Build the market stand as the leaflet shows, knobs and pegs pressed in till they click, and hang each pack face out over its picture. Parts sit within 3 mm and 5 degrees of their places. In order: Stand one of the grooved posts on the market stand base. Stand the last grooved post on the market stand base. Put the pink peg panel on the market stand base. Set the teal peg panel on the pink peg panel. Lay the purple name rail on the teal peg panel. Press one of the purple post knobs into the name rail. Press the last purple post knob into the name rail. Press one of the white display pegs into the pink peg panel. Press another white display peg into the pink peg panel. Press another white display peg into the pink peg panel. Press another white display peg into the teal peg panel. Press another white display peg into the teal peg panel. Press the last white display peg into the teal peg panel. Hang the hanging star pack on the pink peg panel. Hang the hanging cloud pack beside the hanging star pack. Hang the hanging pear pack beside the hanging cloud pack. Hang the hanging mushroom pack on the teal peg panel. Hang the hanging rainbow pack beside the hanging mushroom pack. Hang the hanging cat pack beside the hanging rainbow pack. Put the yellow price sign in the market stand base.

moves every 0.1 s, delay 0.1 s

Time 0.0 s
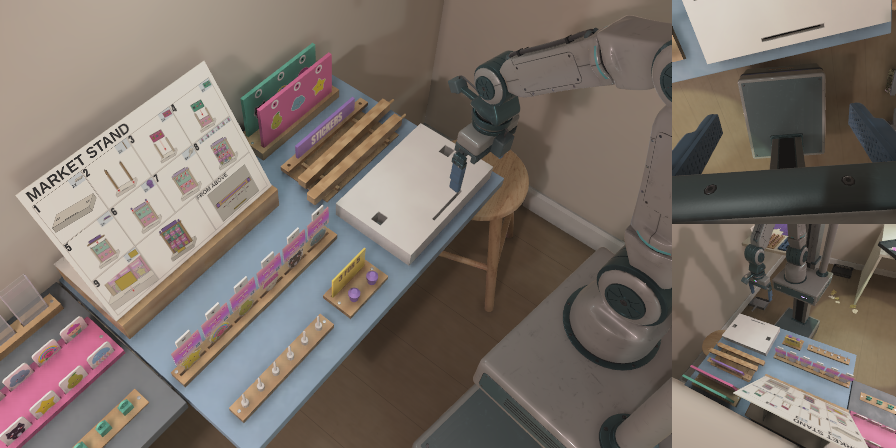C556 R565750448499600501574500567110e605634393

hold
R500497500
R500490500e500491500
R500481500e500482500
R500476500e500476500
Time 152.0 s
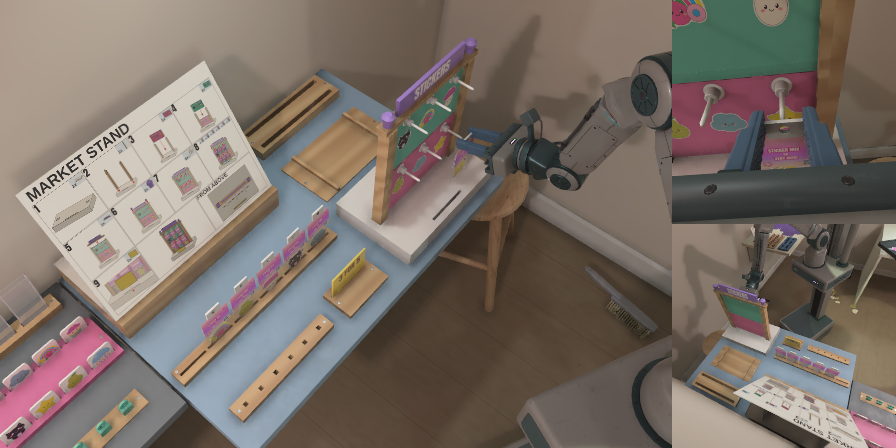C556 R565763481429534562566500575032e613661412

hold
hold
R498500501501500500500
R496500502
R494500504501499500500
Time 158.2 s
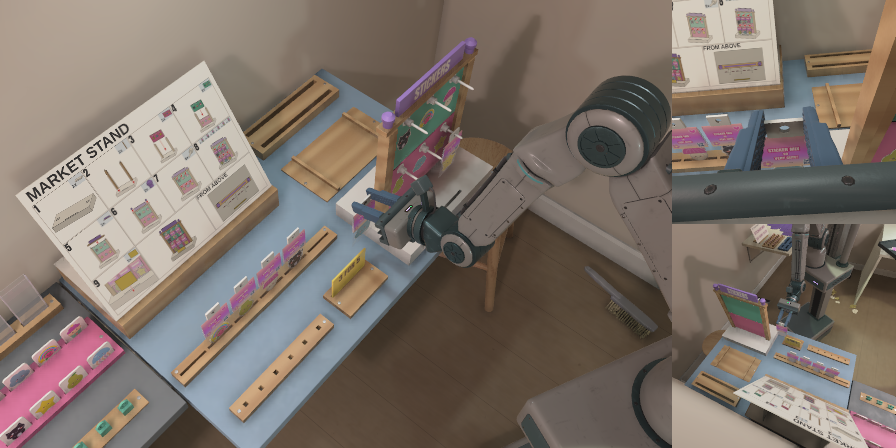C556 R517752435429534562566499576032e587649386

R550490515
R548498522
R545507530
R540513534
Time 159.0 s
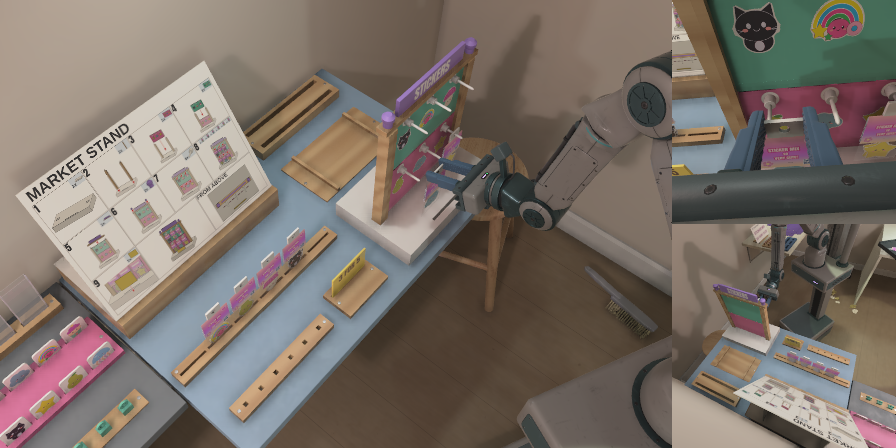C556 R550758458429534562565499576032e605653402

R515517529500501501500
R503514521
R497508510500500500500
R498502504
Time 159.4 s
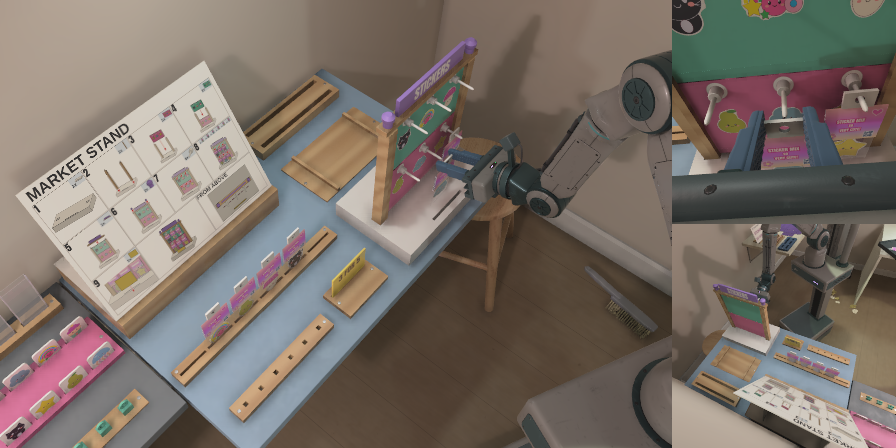C556 R553763467429533562566500575032e607659408

hold
hold
hold
R498500501
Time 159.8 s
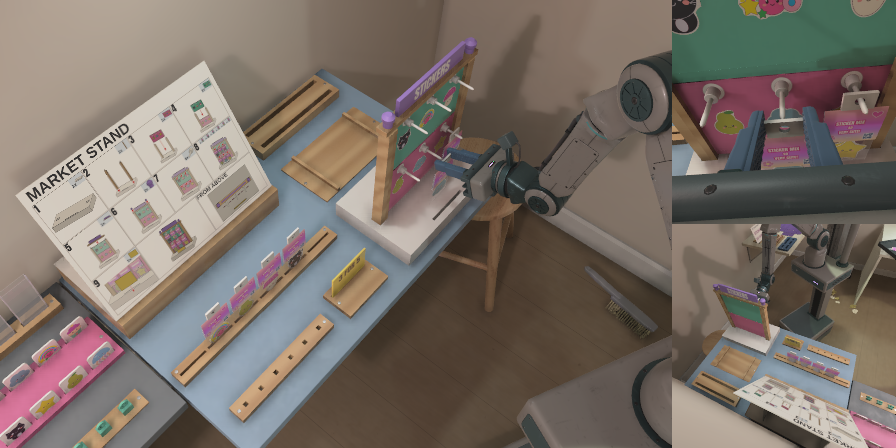C556 R553763468429533562566499575032e607659408

R496500502
R494500504
R493500505
R492500507
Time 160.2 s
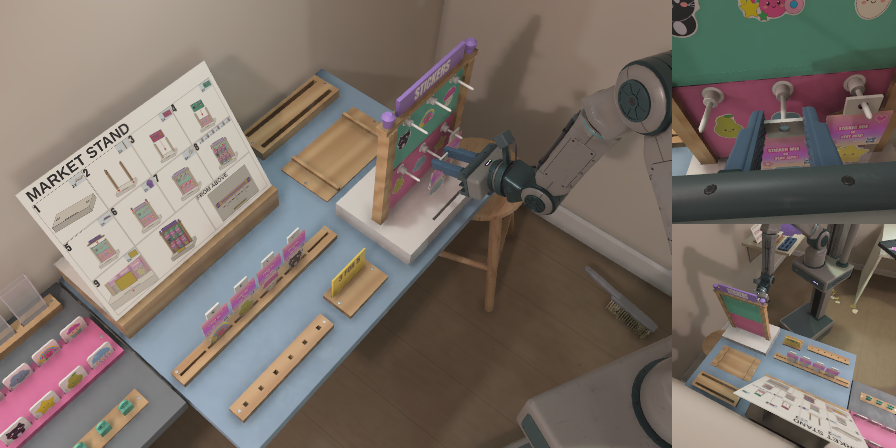C556 R551763469429534562566500575032e606660408

R491500508
R492501507
R494501505
R497501503
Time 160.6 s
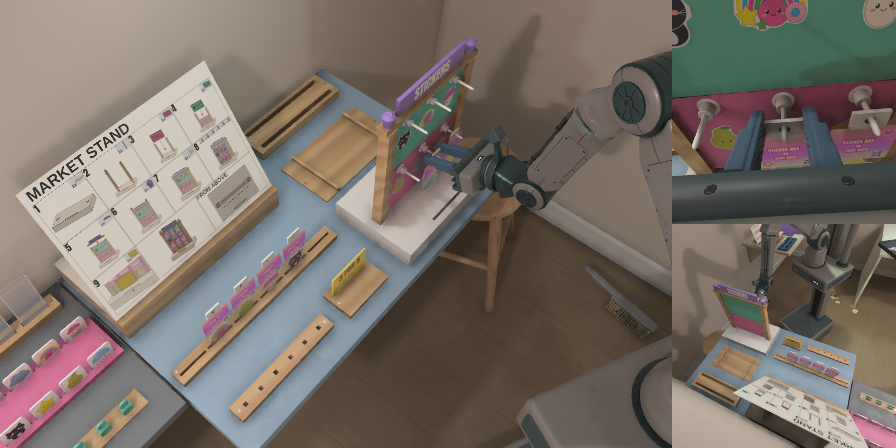C556 R548764472429533562566499575032e605661409

R499500501
hold
hold
R500500500500500500513
hold
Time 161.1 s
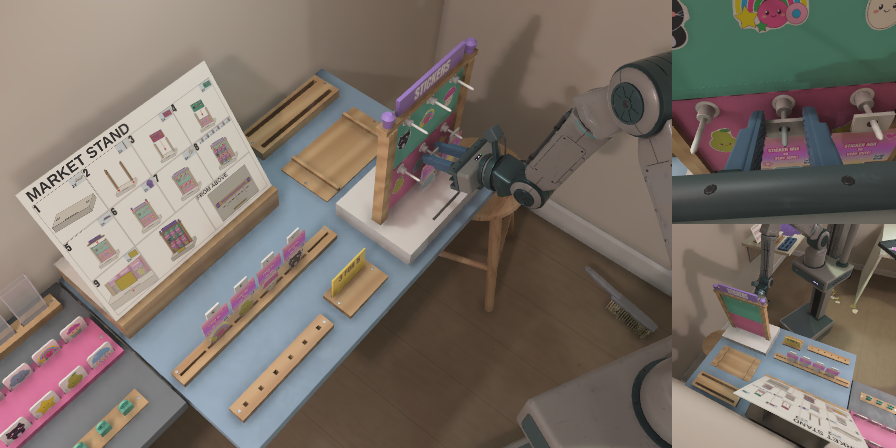C556 R548764472429533562566500575032e605661409

hold
hold
R505500496
R513500489
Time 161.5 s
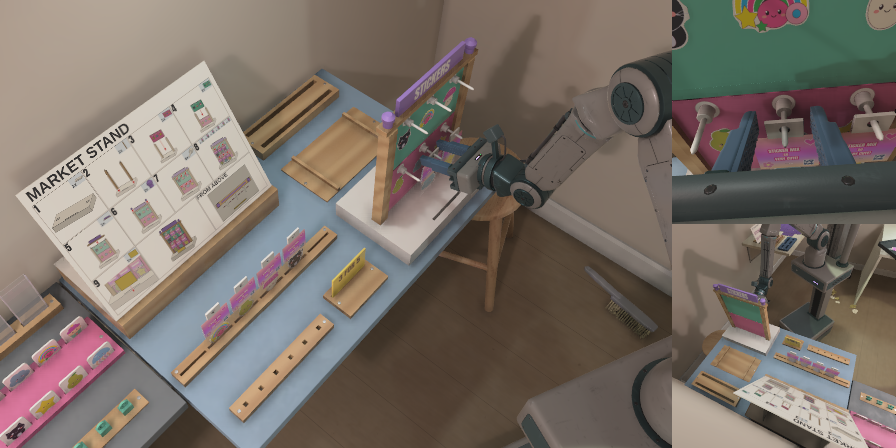C556 R548764472429533562566500575045e605661409

R517494477
R513484465
R501477456
R487475453
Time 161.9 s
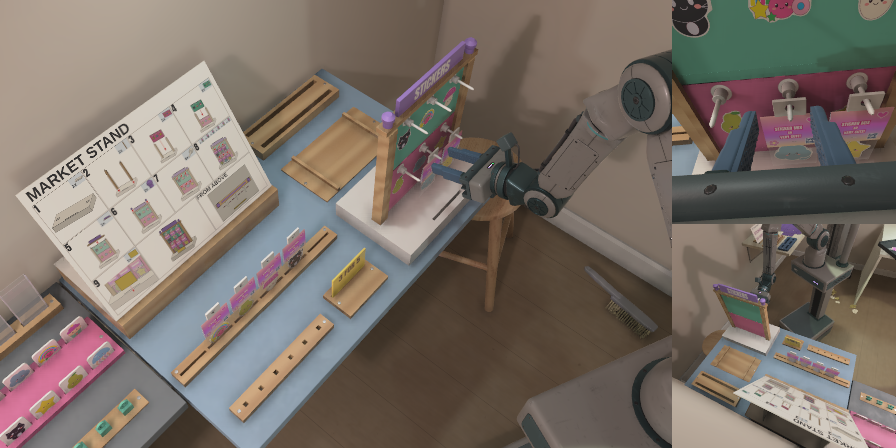C556 R553760461429534562566500575045e607653403

R474481455
R462490458
R455499461
R452504464
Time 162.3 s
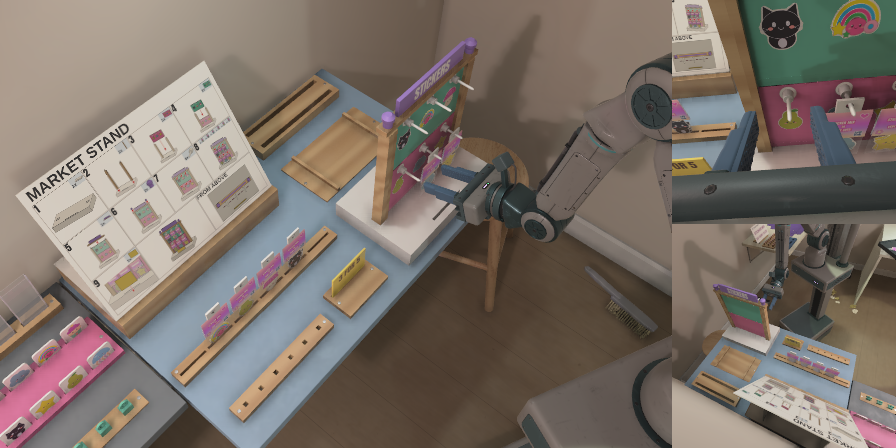C556 R542753444429534562566499575045e599648393

R451507467
R450509469
R449511469
R449511470
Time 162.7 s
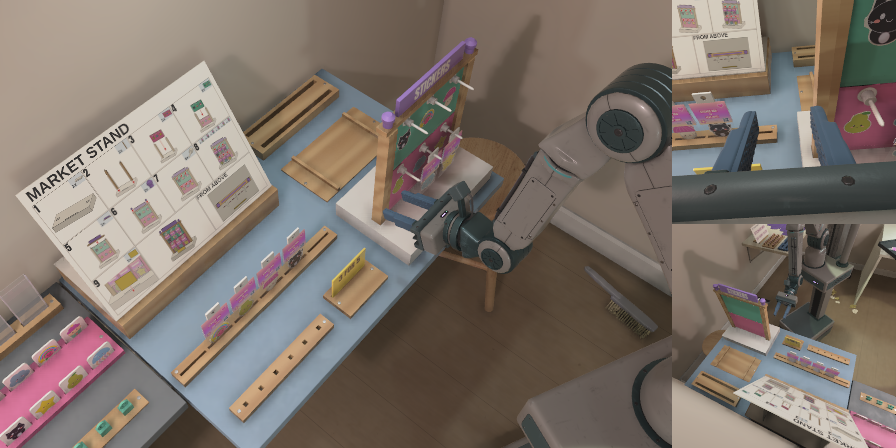C556 R522757430429534562566500575045e585653388

R450512470
R450513471
R449513472
R449513472
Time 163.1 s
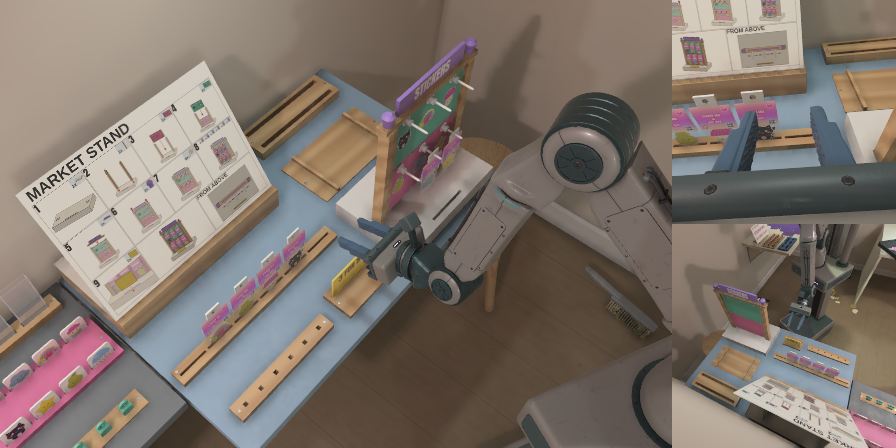C556 R501762419429534562566500575045e572660381

R449513472
R449513471
R450513472
R450513472
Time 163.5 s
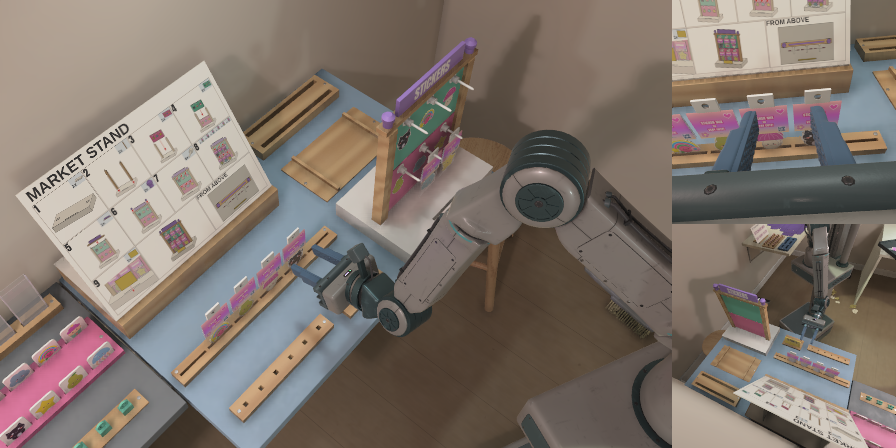C556 R480767407429534562566500575045e560670374

R452513478
R455513489
R462511501
R472508510
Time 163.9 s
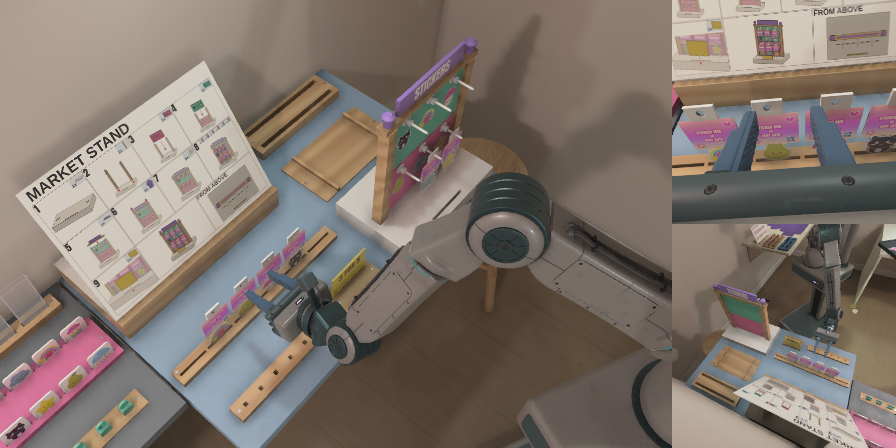C556 R461773400430534562566499575045e552681368

R484505511
R494502507
hold
hold
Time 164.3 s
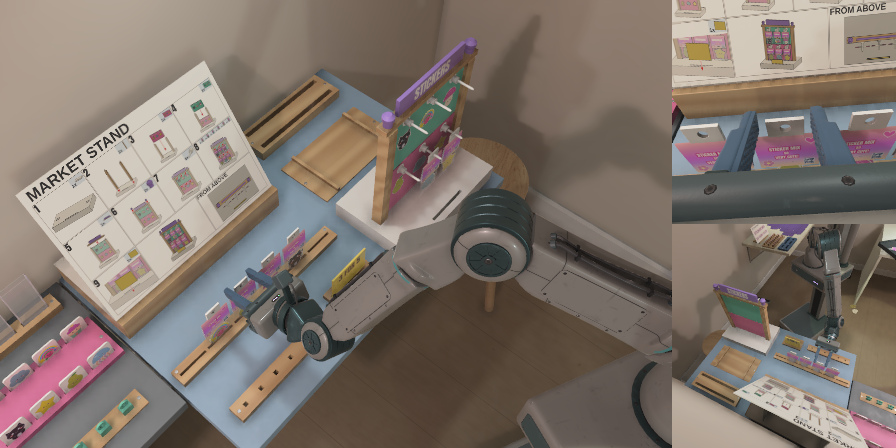C556 R455775403430534562566500575045e550684369

hold
hold
R500500500500500500485
hold
hold
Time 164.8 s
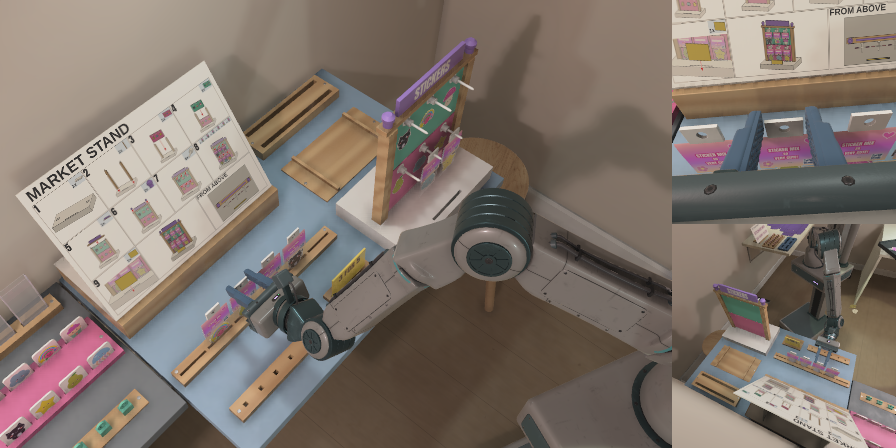C556 R455775403429534562566500575031e550684369

hold
R500494500
R500484500
R507474495
R519471486
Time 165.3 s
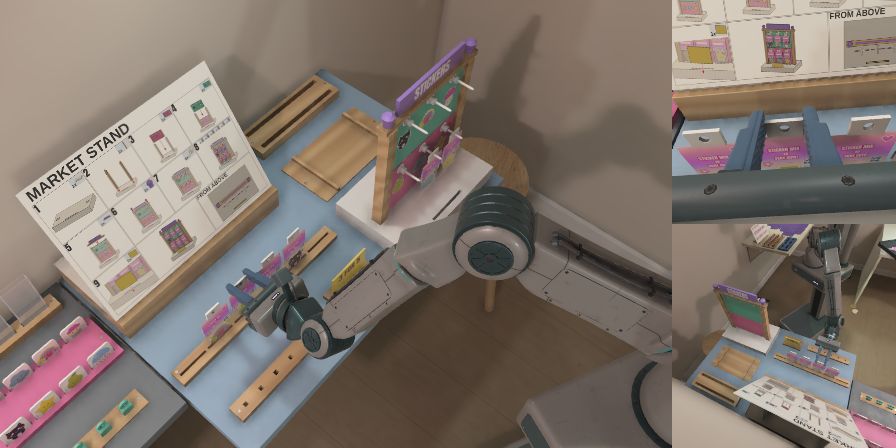C556 R455771403429534562566499575032e552680368

R533472485
R543475494
R549479508
R550481518
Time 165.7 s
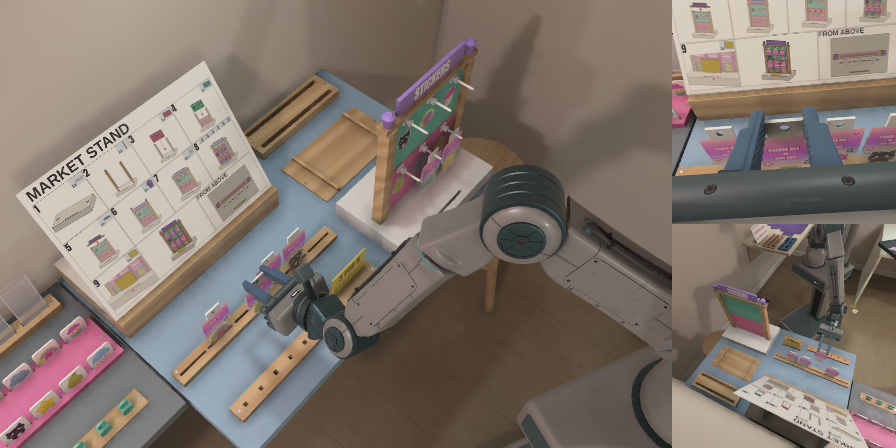C556 R469760399429534562566500575032e560665368

R550482523e530470516
R549482524
R549483525
R549486526
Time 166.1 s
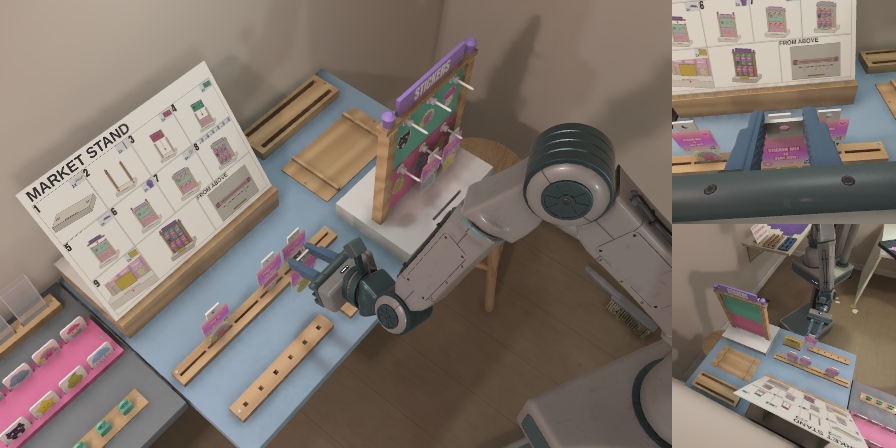C556 R489753408429534562566500575032e573653373

R549490528
R548494530
R547498531
R545502533
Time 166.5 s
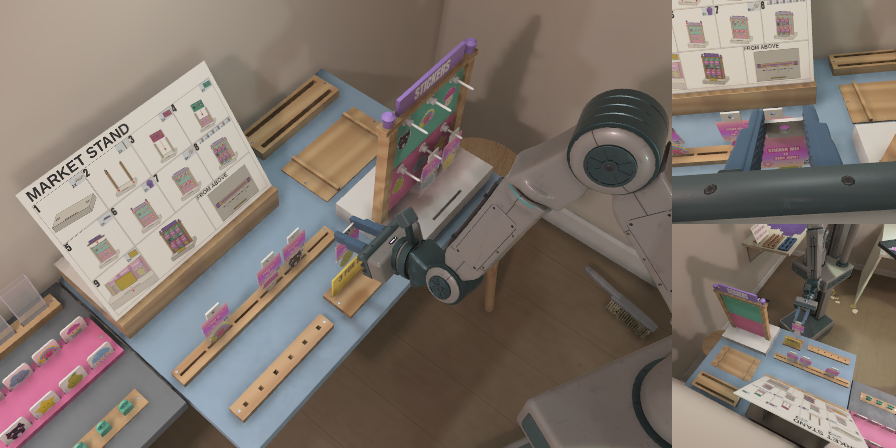C556 R508749419429534562566500575032e584647379

R544508535
R542512536
R541516537
R539518537
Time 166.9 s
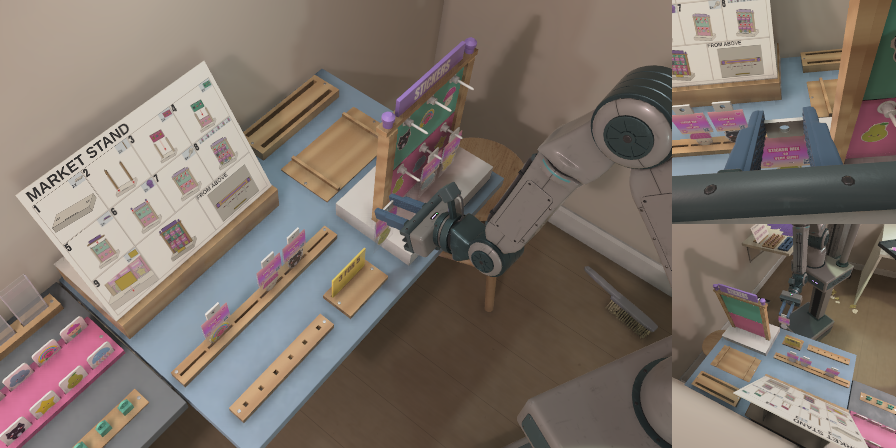C556 R526752433429534562566500575032e592648389

R537519538
R534519537
R525517533
R511515526
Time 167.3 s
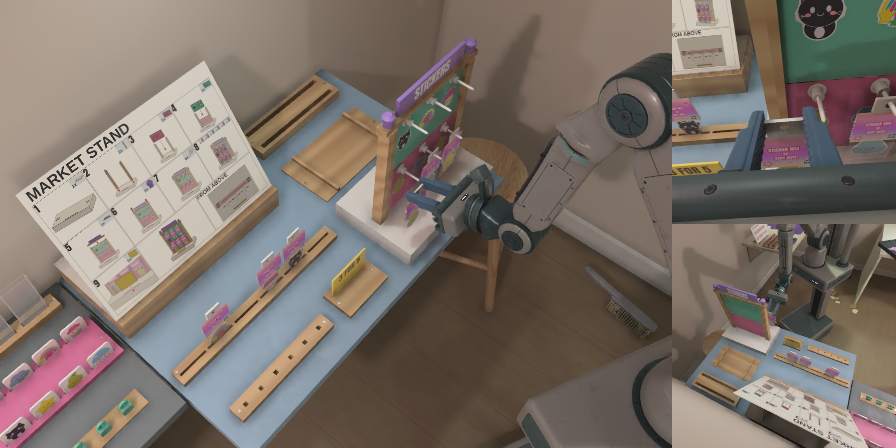C556 R540760448429534562566500575032e599655400

R500511516
R498505507
hold
hold
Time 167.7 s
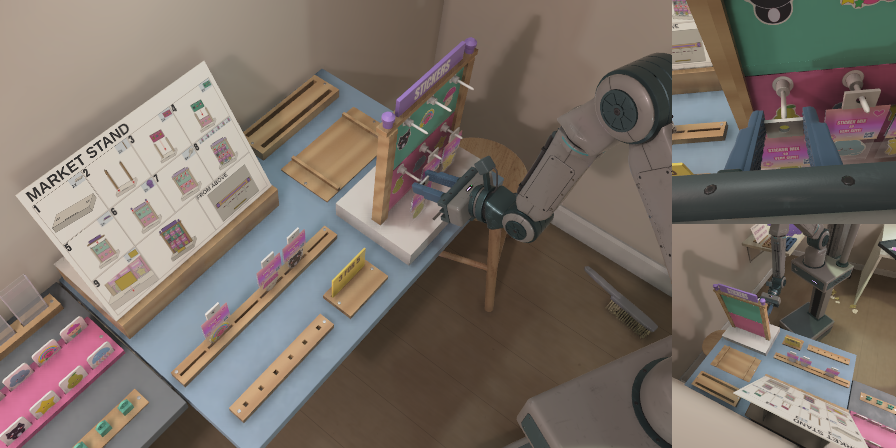C556 R541763454429534562566499575032e599658403

hold
R497500501
R496500503500500501500
R494500505
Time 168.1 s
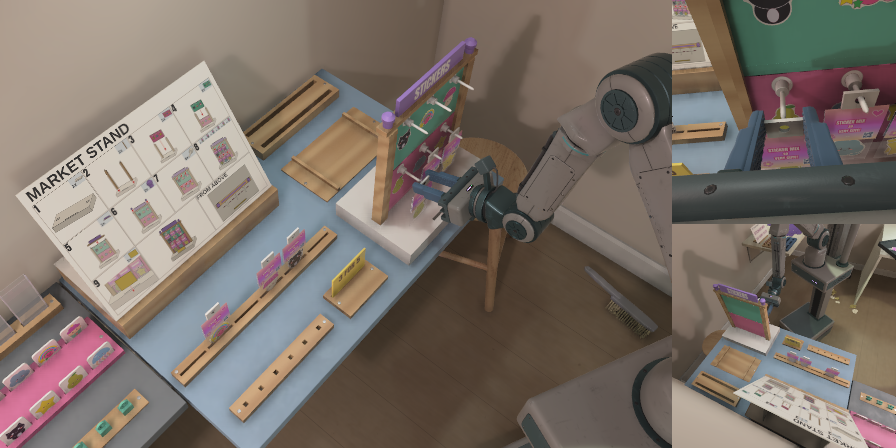C556 R541763454429533562566499575032e598658403

R493500506
R491500506
R491500507
R492500507
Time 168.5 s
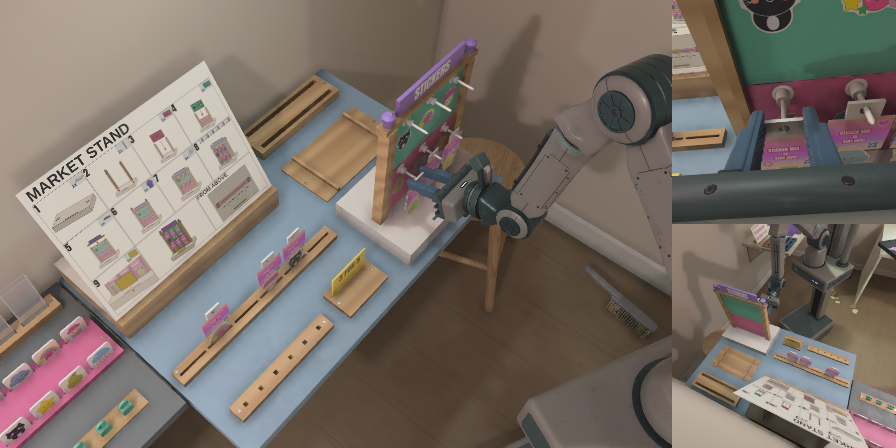C556 R538763456429533562566500575032e597659404

R494501506
hold
hold
hold
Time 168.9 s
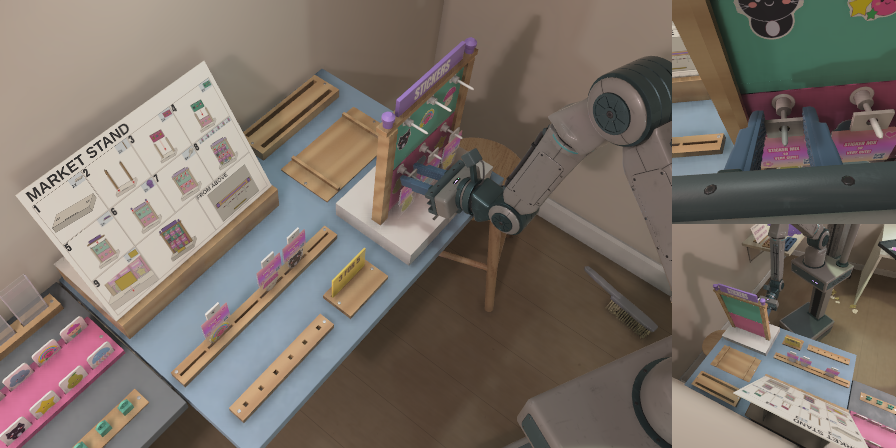C556 R536764458429533562566500575032e597660404

R500499500501500500513
hold
R502500499
R509500492
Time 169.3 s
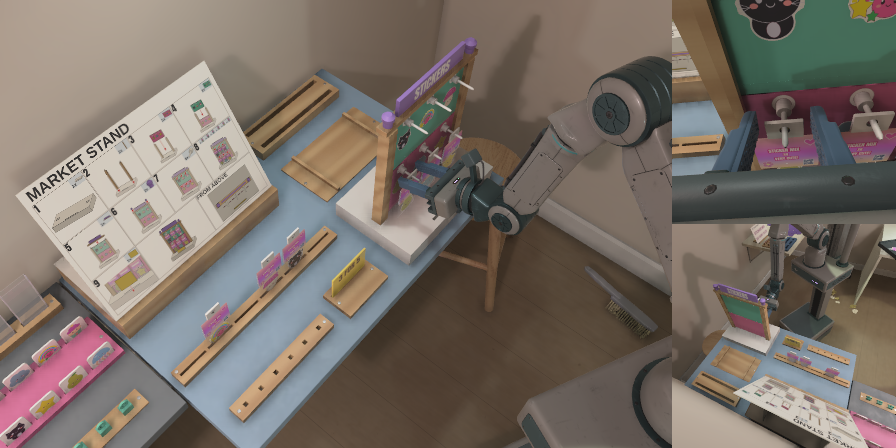C556 R536764458429532562566499575045e597660404

R517500483
R520503469
R514506458
R492508456
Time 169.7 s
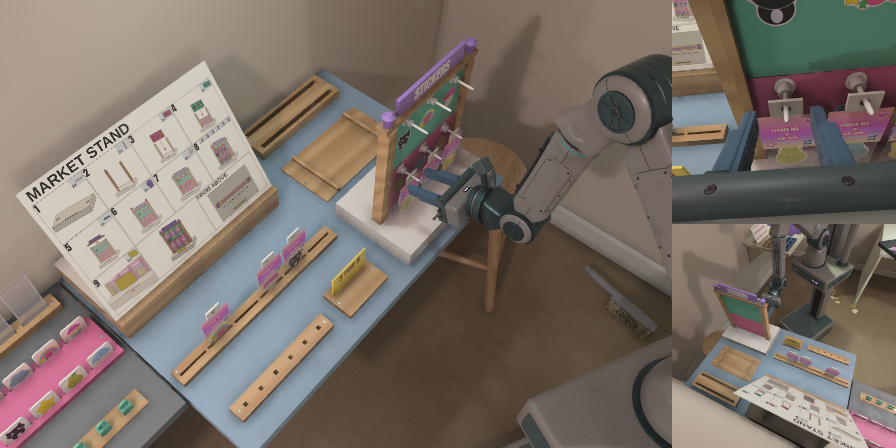C556 R542764449429533562566499575045e597658403

R468507460
R452507467
R447506471
R446505474
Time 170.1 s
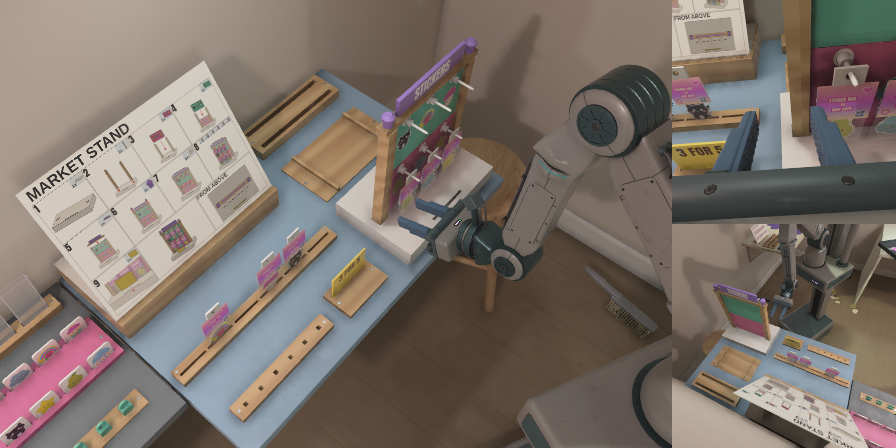C556 R529767434429532562566499575045e585662397

R446504475
R445504476
R445504477499499499500
R445504478
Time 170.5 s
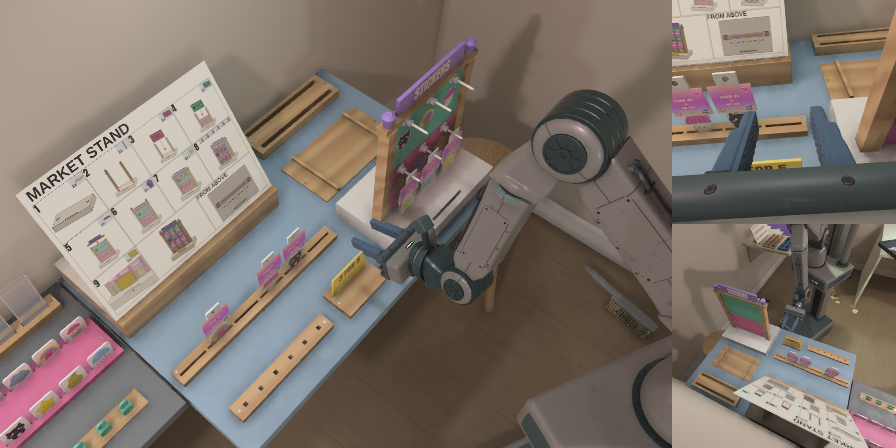C556 R507769424429533562566499575045e573666390

R445504477
R446505477
R446504479
R450505488
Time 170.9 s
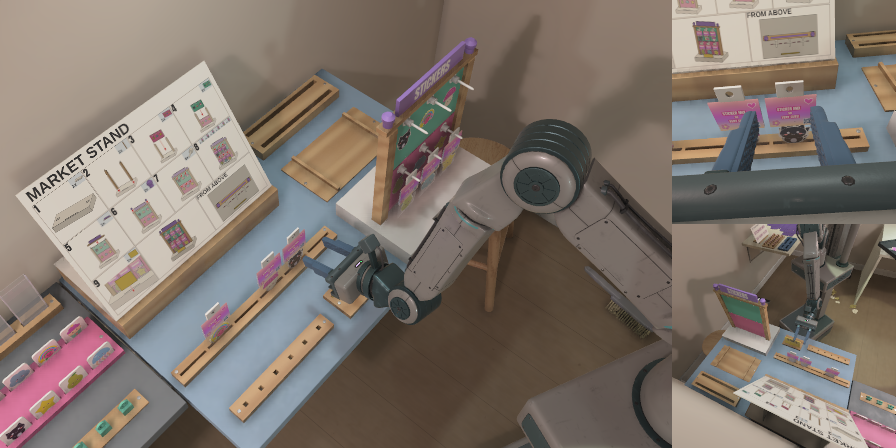C556 R485771415429534562566499576045e563672382

R456506498
R467507508e490521501
R478506512
R489504510
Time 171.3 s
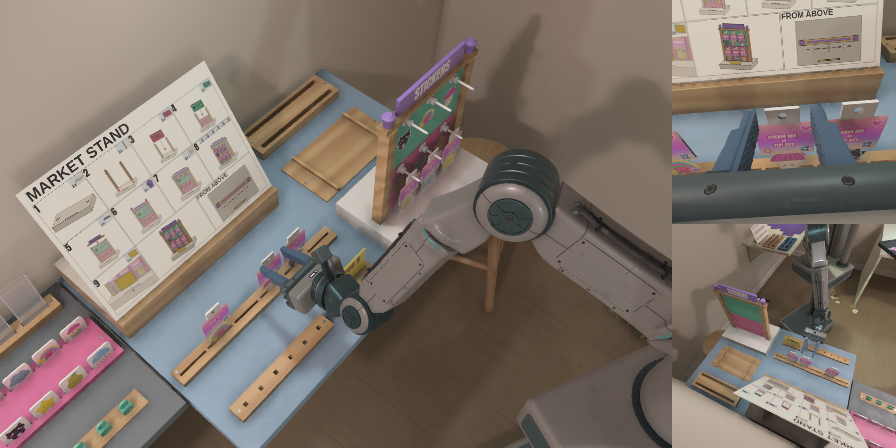C556 R468774415429534562566499575045e558680380

hold
hold
hold
hold
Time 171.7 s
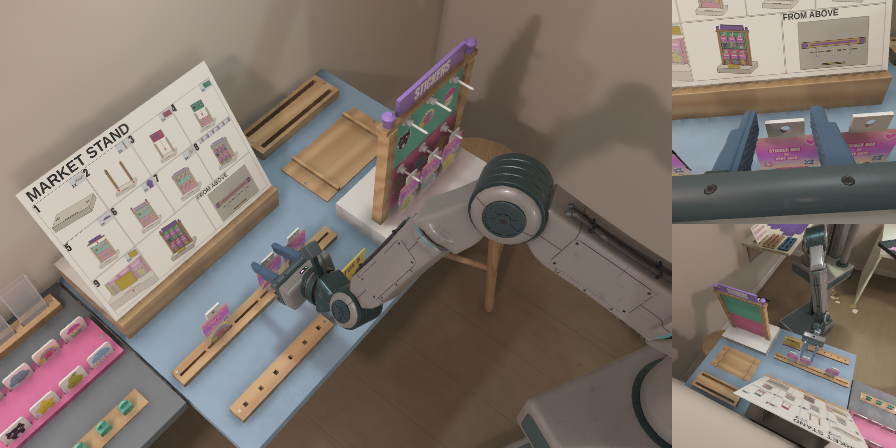C556 R467774417429534562565499576045e557681381

R500499500501500500485
hold
R500500500500500500500
hold
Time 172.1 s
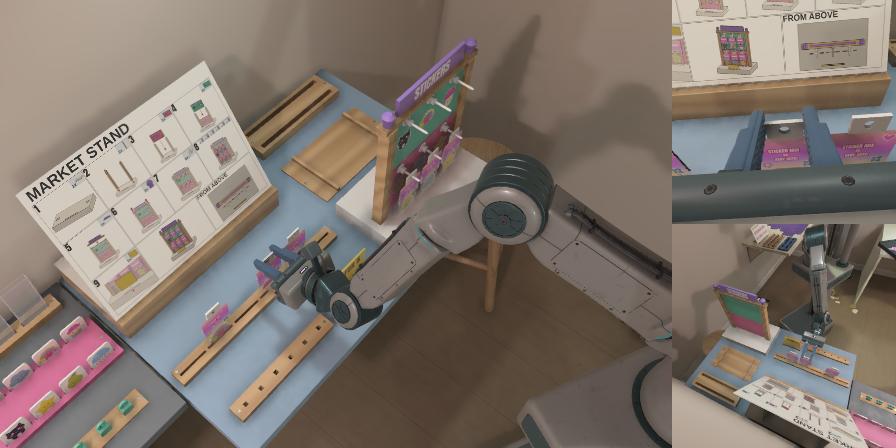C556 R466774417429533562565499576031e557681380

R501498500
R501489500
R503477498
R515470489
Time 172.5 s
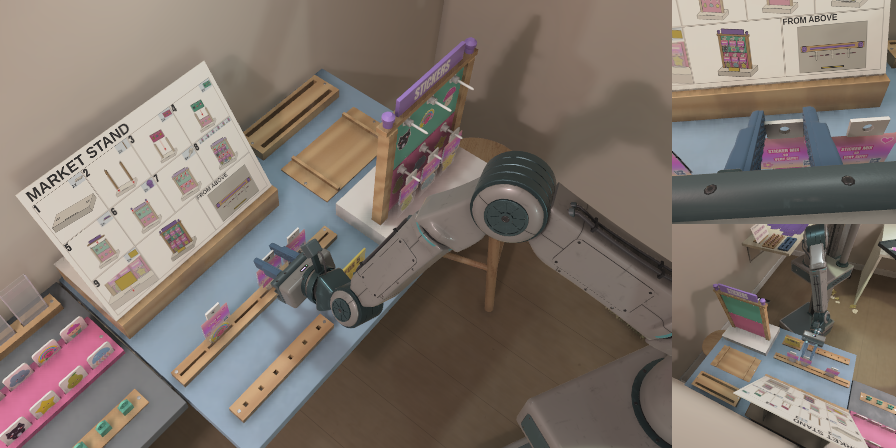C556 R467770417429534562565499576032e559677380

R529470483
R542473491
R549476506
R552479519
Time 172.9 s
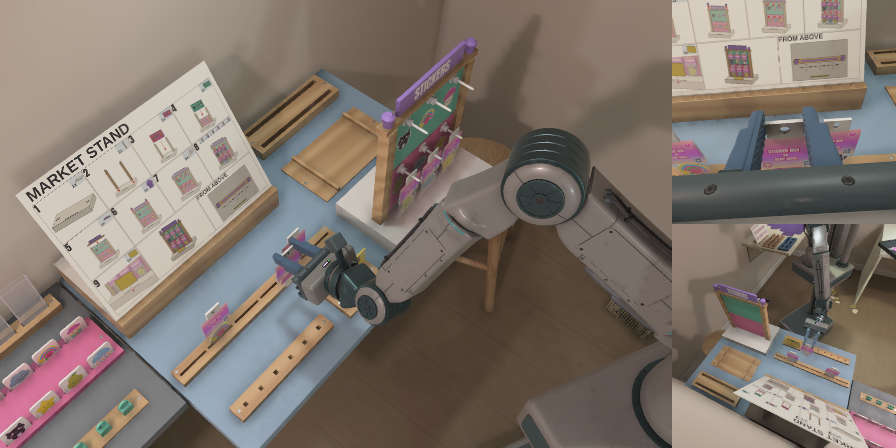C556 R481759413429534562565499576032e568663379

R552480524
R551480526
R551480526
R550480527
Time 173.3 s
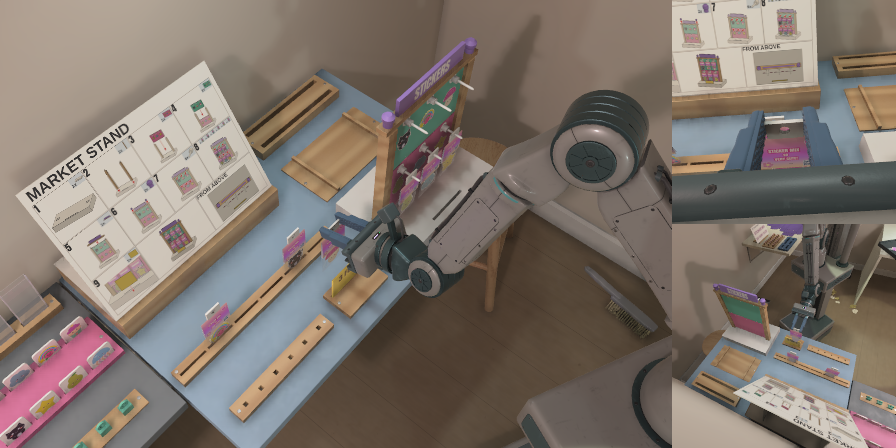C556 R502751423429533562565499576032e582651383

R550481527
R549481528
R549481529
R548481531
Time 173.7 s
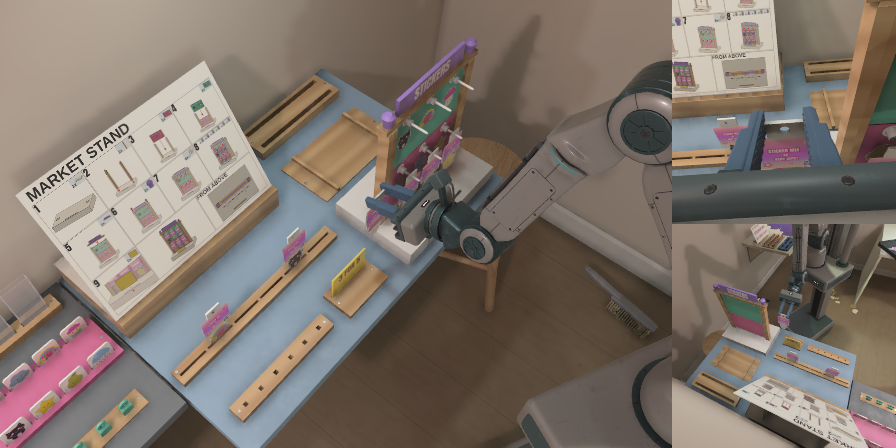C556 R522743434429533562565499576032e597642384

R547482532
R546483535
R545484537
R543484539
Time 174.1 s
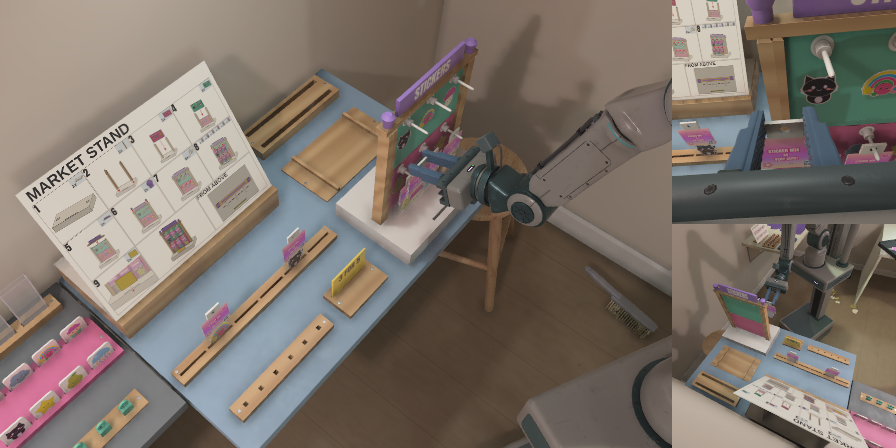C556 R541736448429533562565499576032e612637385

R540485541
R539486543500501500500
R538488545
R536488545
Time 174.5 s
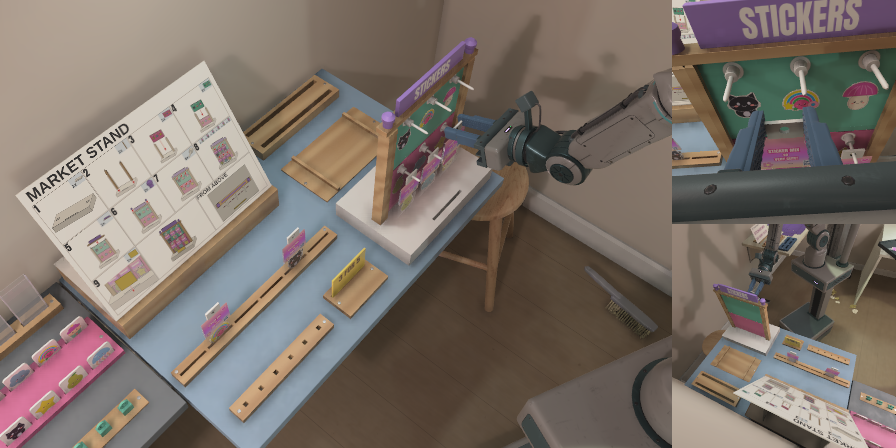C556 R557730465429533562566499576032e623636387

R532490543
R519495536
R505501526
R497503514
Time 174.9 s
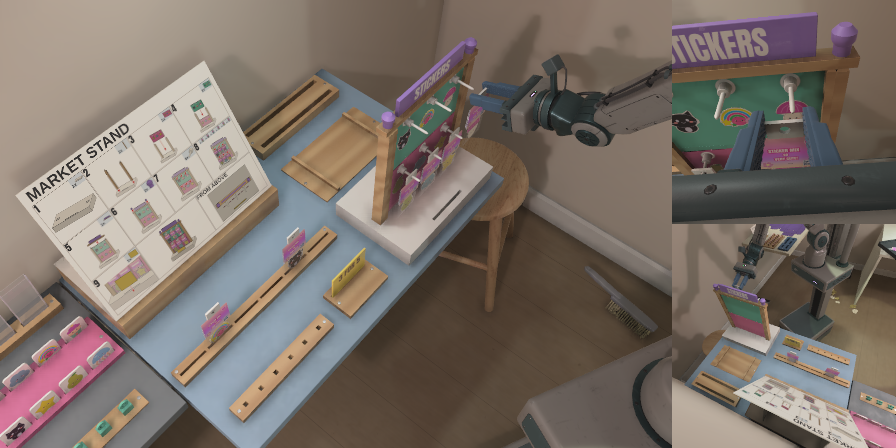C556 R566728480429533562565499576032e628639393

hold
R500500500
hold
hold
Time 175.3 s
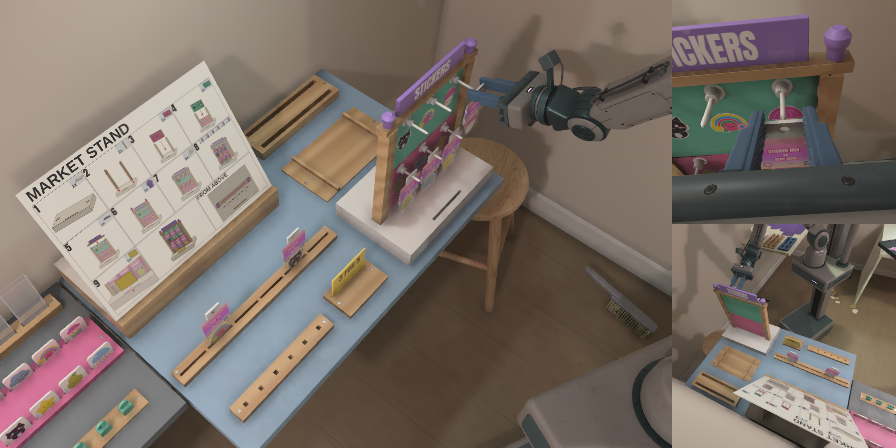C556 R565728481429533562565499576032e628640394

R498500501500500501500
R496500502
R494501505
R493500506501499500500
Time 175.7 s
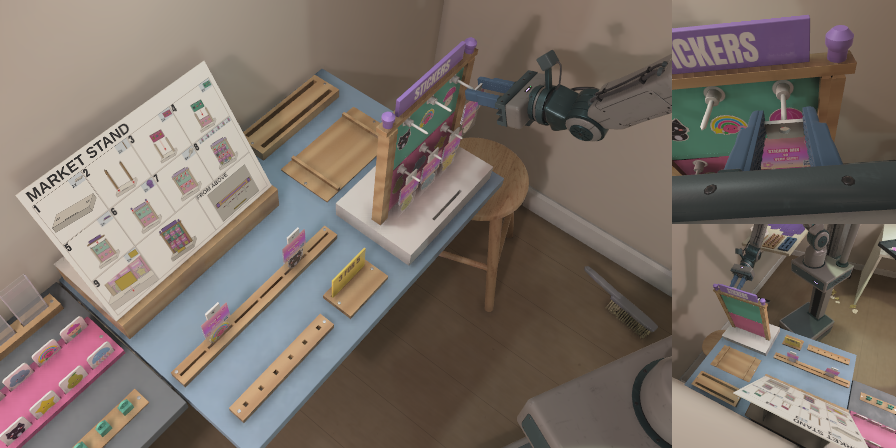C556 R564729482429533562565500576032e628640395

R492499507
R491499507500500500500
R492501507
R494501505
